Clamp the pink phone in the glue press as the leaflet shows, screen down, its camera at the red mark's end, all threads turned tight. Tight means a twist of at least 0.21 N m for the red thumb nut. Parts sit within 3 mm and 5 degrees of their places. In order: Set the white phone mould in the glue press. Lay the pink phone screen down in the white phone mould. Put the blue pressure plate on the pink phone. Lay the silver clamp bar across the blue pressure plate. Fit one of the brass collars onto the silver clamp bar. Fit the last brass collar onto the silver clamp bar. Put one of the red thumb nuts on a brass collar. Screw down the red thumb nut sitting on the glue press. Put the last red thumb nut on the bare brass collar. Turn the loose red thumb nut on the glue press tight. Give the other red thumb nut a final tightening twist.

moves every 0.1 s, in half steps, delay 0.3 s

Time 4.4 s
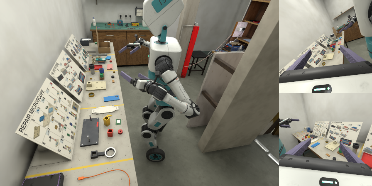C537 R471627575446515417420521556128e579640636 L491612452441507580577535554128e589652416

hold
B500500503
B499500510
B498500520
B498500529
R499500498 B497500538
B497500547
L502500499 B496500555
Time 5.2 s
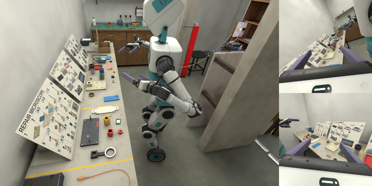C537 R469627571450515415418521553128e576640636 L495612449437507578575535557128e592652417

B495500561
B495499567
R500500500 L502500499 B495499572
B495500575
B494500577
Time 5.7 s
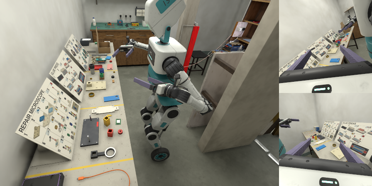C537 R462627551468515406409521535128e554640637 L511612437423507563561535571128e612652425

B494500578
B494499577
R500500500500500500500 B495499575
B495500573
B495500569
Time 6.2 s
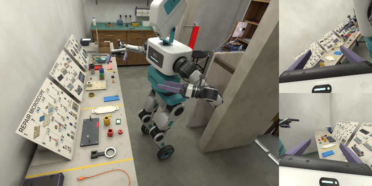C537 R458627521497515401402521506128e521640630 L540612426408507538538535586128e639652444

B495500564
B496500557
B496500550
B497500542
B497500534
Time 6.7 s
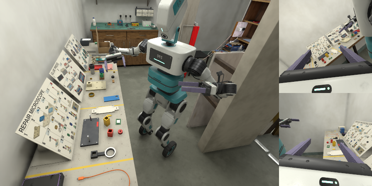C537 R463627493524515404404521480128e494640615 L566612424401507512513535593128e658652469

R499500503 L497500499 B498499524
B499499514
B500500505
hold
R500500500 L500500500
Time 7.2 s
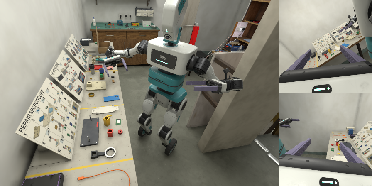C537 R467627481536515408408521467128e481640605 L579612426400507498501535594128e665652484

hold
hold
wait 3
R503502497501500497500
R504506494502498493500e498508492
R508508493505498490500e496514487
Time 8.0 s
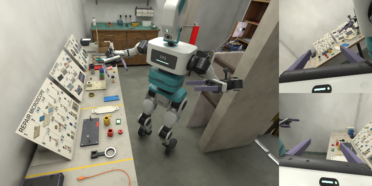C537 R467627481536515408408521467128e480640604 L579612426400507498501535594128e665652485

R510510491506498487500e496516487
R513512487506496485500e492516484
R516516484510494484500e489518480
R519518481511494482500e487522475
R522518478512494479500e487524473
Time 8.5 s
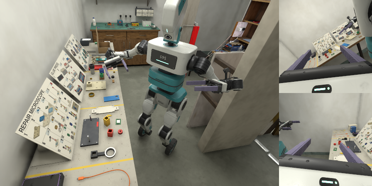C537 R469629479540515409411530466128e479642602 L579612426400507498501535594128e665652485

R528520476516492478500e485524467
R531520473518492477500e482524464
R534522470520492477500e480524458
R538524469524490475500e477522455
R544524467526488477500e473518450
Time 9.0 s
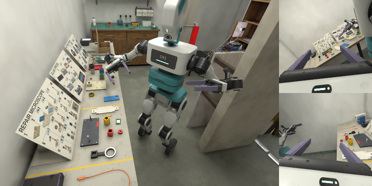C537 R476635473549518415421551465128e476648594 L579612426400507498501535594128e665652485

R546526466529488480500e474518445
R548528467532490481500e472514442
R550528467535490484500e469510438
R551530469538490488500e466504433
R549532471541492491500e465498432
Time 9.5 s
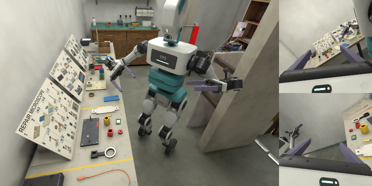C537 R488642463562526426438574474128e469654580 L579612426400507498501535594128e665651485

R546534474543496496500e465492432
R542536476544498500500e462484430
R535540478546502504500e464478430
R525542481545506510500e464472430
R516542484544510517500e465464432
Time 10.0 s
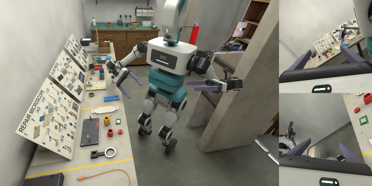C537 R502651455570545445446584502128e460655561 L579612426400507498501535594128e665652485

R504542488543516522500e467458433
R492542490540520525500e471452436
R480540490537524528500e474446439
R465536490532528534500e475440443
R453530490527532537500e479438448
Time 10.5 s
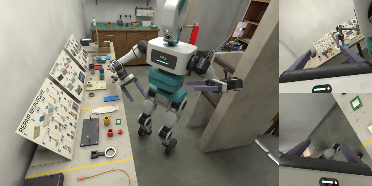C537 R507663451556575464438567541128e451646541 L579612426400507498501535594128e665652485

R442524491523536537500e483436453
R432516491517538539500e484434459
R424508491511538541500e488434462
R422500494507534542500e491432465
R421494496504530543500e494436470
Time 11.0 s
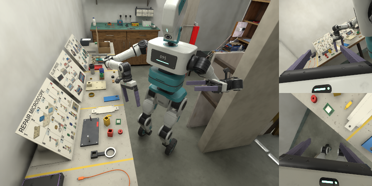C537 R494672448518596476440530574128e444630526 L579612426400507498501535594128e665651485

R420488495499526542500e500442473
R421482496496524539500e503442476
R423474498493522538500e499444485
R428468498493520536500e503448484
R434466498492518534500e507452483
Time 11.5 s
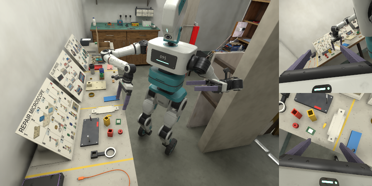C537 R472670446472594481458506591128e442612517 L579612426400507498501535594128e665651485

R441466498491516530500e506458487
R449468500494512525500e507464489
R461476502497506522500e506474492
R472482503499502517500e503480497
R479486501500500513500e503484497
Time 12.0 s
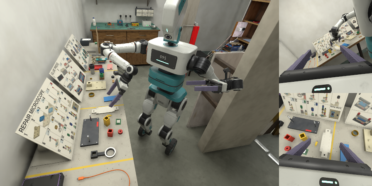C537 R454661445441579482474503596128e443598513 L579612426400507498501535594128e665651485

R487490500501500510500e506488492
R494494500500500506500
hold
hold
hold
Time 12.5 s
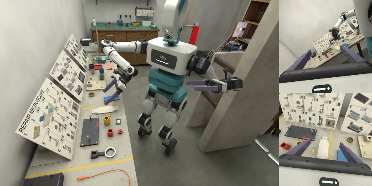C537 R447657446431570482475500597128e445592511 L579612426400507498501535594128e665652485

R503512501500500500490
R503528501500500500467
R504548501
R507566502502500499460
R504566501500500500465
R500558500
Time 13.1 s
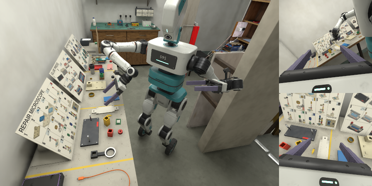C537 R447660446430569482475500597128e445594511 L579612426400507498501535594128e665652485

R496542499
R491524499
R496510499
hold
R500500500
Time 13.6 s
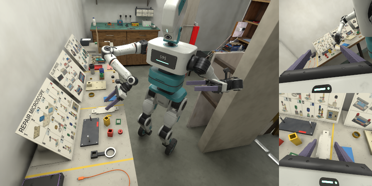C537 R448676446430569482475500597078e446603508 L579612426400507498501535594128e665652485

hold
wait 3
R494510496
R489522493
R490528495e501508497
R491528497e504510494
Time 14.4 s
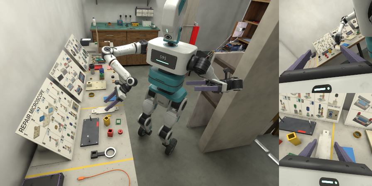C537 R447677446430569482475500597078e445604509 L579612426400507498501535594128e665652485

R492520496e504508494
R496512499
R498506501
R500502500
hold
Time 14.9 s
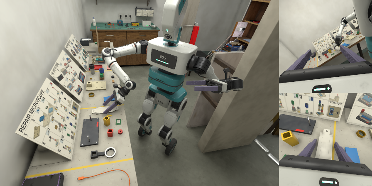C537 R444684444430569482475500597078e446606508 L579612426400507498501535594128e665651485

hold
R500498500502500499460
R500498500502500499460
R500500500500500500460
hold
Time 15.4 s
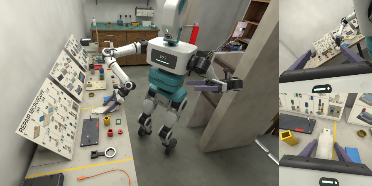C537 R444684444430569482475500597078e446606508 L579612426400507498501535594128e665651485

hold
R500500500500500500490
R500492500500500500490
R500478500500500500490
R499456496500494500500
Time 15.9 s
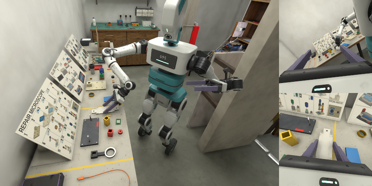C537 R444684444430570482475500597065e446606508 L579612426400507498501535594128e665651485

R499440492500482500500
R498434488500472500500
R498436486500468500500
R499440484500464500500
R499444484500464500500e486460555
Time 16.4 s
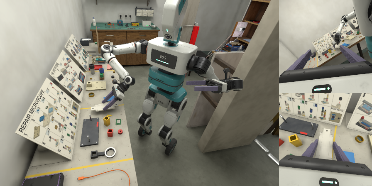C537 R444674443433570476466500594065e444601511 L579612426400507498501535594128e665651485

R499444484498464501500e488460561
R499446484500464500500e489472563
R498448482500462500500e491478564
R498450480500462500500
R494454477500464500500
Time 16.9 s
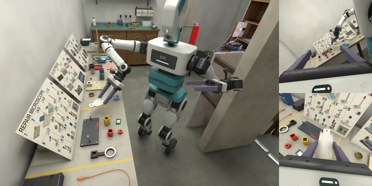C537 R444657439445570454436500577065e439590527 L579612426400507498501535594128e665652485

R493458471500464500500
R492468469500464500500
R491480467498462501500
R492496469498462501500
R494512475500464500500e498504513
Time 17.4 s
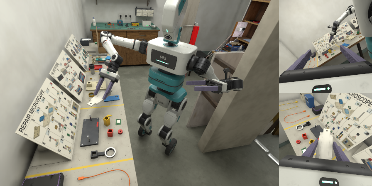C537 R443645432465570438413500549065e438585541 L579612426400507498501535594128e665652485

R496528480500464500500e498508507
R499538484498462501500e497518503
R500546487500462500500
R500550487501464502500
R503550489499466503500
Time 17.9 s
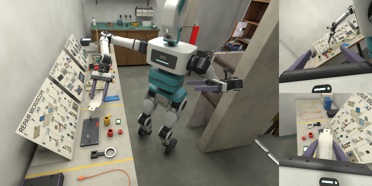C537 R441648424489570429401500515065e437587545 L579612426400507498501535594128e665652485

R503546491498468501500
R501536496500476500500
R501528497500486500500
R502516499
R502506499
